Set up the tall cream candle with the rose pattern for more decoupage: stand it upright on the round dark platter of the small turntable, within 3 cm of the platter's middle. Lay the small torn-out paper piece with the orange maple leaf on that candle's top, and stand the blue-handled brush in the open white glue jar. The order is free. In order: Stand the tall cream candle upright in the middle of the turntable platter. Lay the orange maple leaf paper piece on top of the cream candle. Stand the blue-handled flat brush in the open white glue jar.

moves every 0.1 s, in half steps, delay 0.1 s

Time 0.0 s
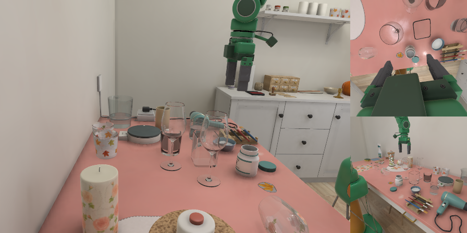C516 R549529440499600500488500599094e603424426

hold
R493498495
R484496487500498500500
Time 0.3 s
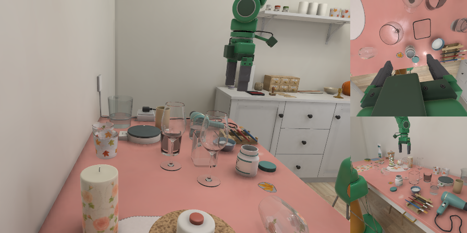C516 R549529440499600500488500599094e603424426

R467496470
R446496451500496497500
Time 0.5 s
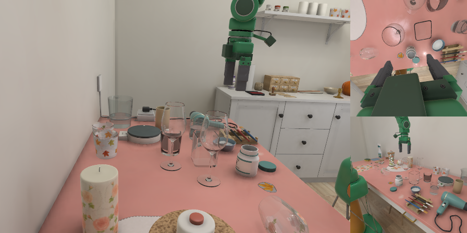C516 R546529438499600500487500599094e601424425

R429498437500494500500
R421500431500494503500
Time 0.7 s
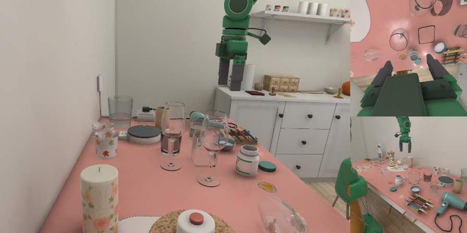C516 R540528432500600500485500599094e597425421

R418504425498496504500
R419510422498496507500
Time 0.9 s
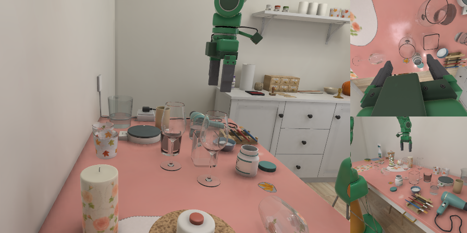C516 R531528424499600500483500599094e590426416

R419514422498498510500
R419520422498498513500
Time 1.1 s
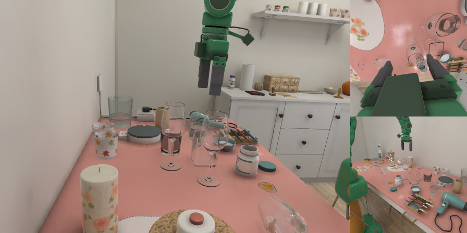C516 R522530416497600500482500598094e584429411

R421526422496500517500
R421530422496500519500
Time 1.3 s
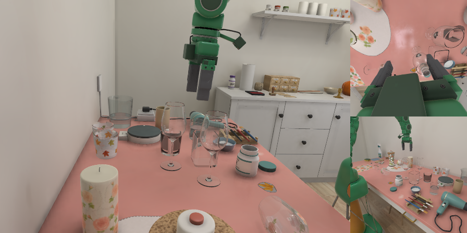C516 R514532408493600499482500598094e579431406

R421532422496500519500
R423536424496500519500
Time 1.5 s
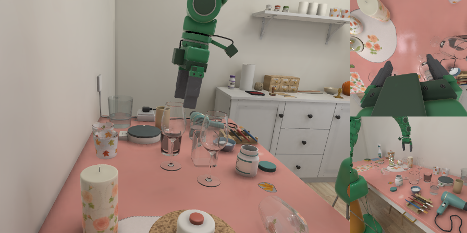C516 R506535399486599497482500598094e574435401

R423538424497500521500
R425542424497500521500
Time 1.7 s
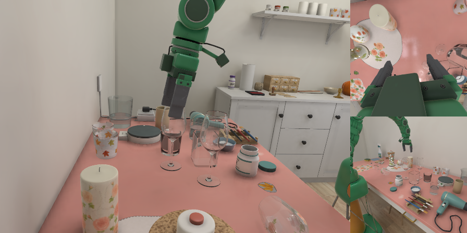C516 R497539391480598496482500598094e570438396

R425546427497498521500
R427546426496498519500
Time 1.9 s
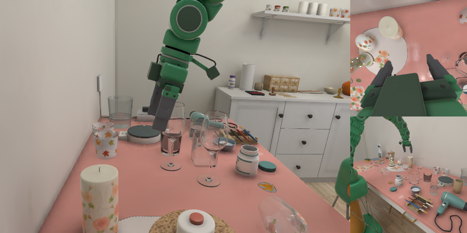C516 R489544382473596495482500598094e566443391

R429546432496498519500
R436546436496498517500
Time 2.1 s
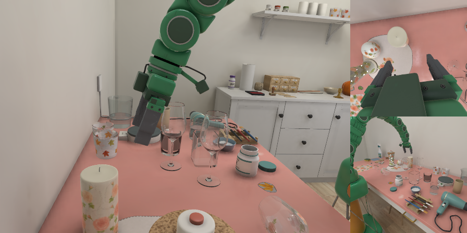C516 R481548374467594494481500598094e561448386

R450534450497500515500
R467522467496500511500
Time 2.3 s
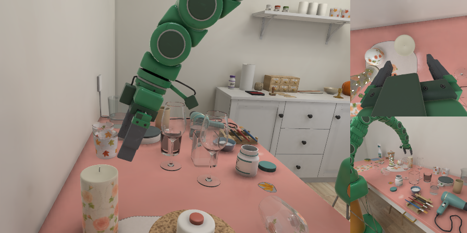C516 R475553368462592493480500598094e557454381

R480512483
hold
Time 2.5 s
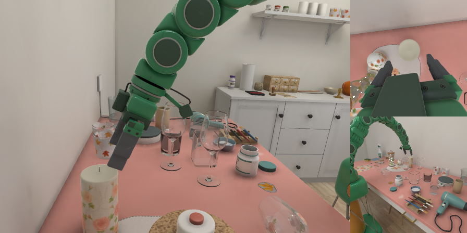C516 R472555365460591492480500598094e555457379

R500500500500500503500
hold
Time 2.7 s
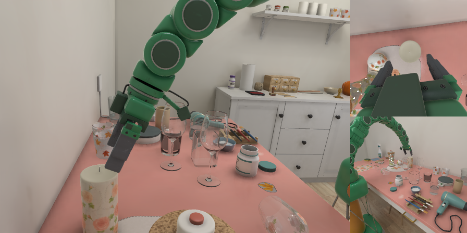C516 R472555364459591491480500598094e555458379

hold
R497506503
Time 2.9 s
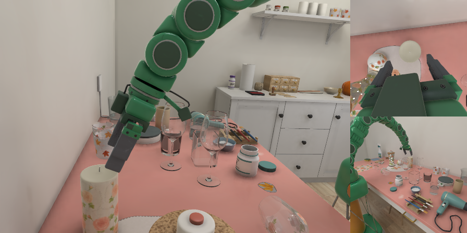C516 R472555364458591491480500598094e555457379

R493514504
R487530503
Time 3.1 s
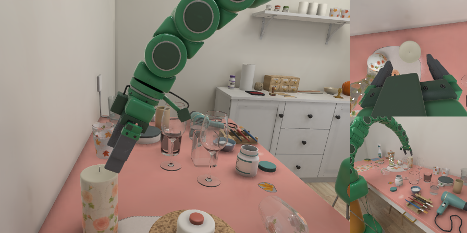C516 R471556365458591491480500598094e555458379

R479546502
R472558500
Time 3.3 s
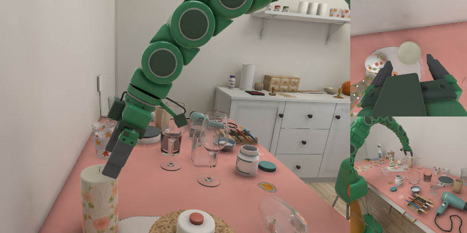C516 R470560365459591492480500598094e553460379

R469562497
R473562496
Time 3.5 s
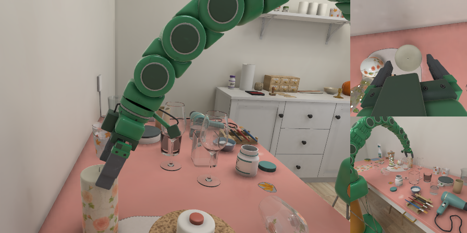C516 R466567365459591492480500598094e549465379

R478552495
R483538496
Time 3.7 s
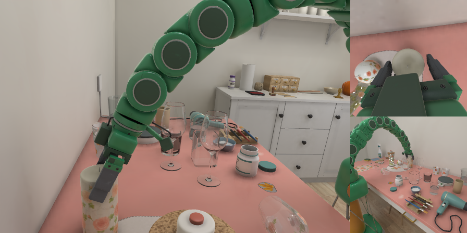C516 R463573365459591492480500598094e545471379

R490528498
R494516500
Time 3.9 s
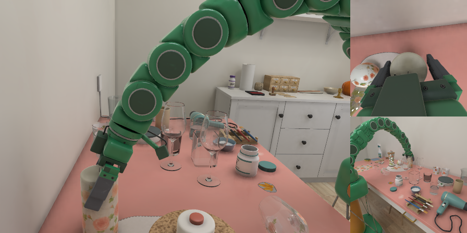C516 R462577364459591492480500598094e543475378

R497506500
R500500500500500500460
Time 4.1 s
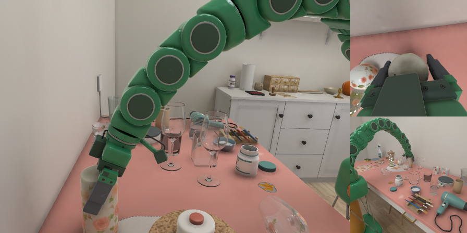C516 R461578364459591492480500598094e542477378

R500498500500500500460
R500498500500500500460
hold
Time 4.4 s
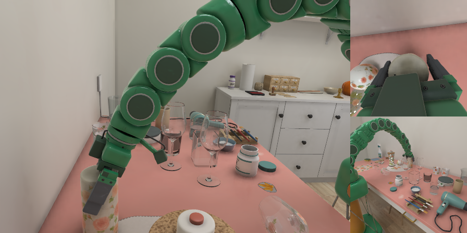C516 R461578364459591492480500598094e542477378

hold
R500500500500500500460
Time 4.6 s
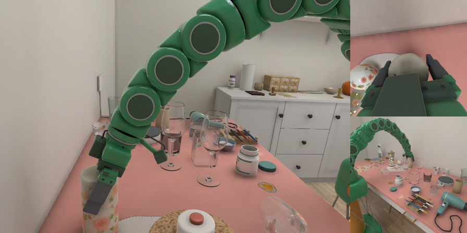C516 R461578364459591492480500598084e542477378

R500500500500500500460
R500500500500500500490
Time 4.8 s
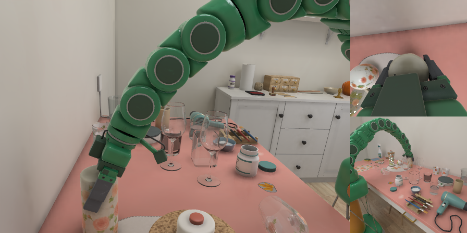C516 R461578364459591492480500598078e542477378

R500500500500500500490
R500500500500500500490
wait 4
R500486500
R498468501
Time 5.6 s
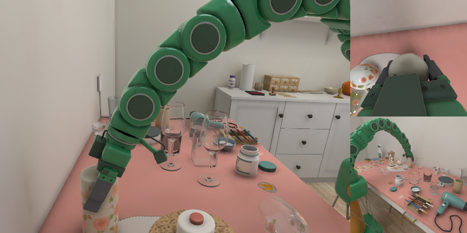C516 R461578364459591492480500598078e542477378

R498438507500498500500
R499414517
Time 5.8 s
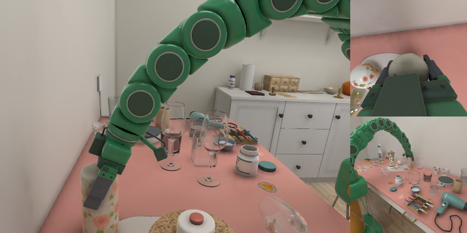C516 R461576364459591492480500598078e542475378

R499408543498494501500
R500418568498490501500
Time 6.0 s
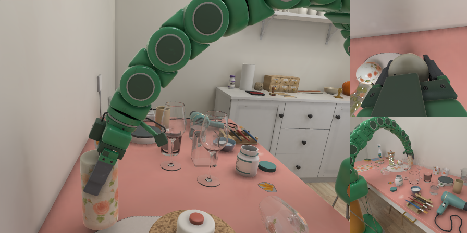C516 R461567366459591491479500598078e544470380

R500432589500488500500
R500446599500488500500
